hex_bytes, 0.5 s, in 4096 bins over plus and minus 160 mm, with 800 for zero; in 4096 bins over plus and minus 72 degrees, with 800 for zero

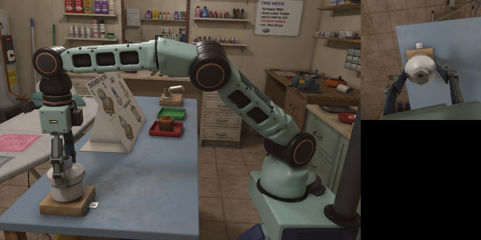R -283 367 638, 0 100 0, -11 0 99, 88. Base. Camera 1329, 1 32 95, 100 -3 0

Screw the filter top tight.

800800800800800805412800800800
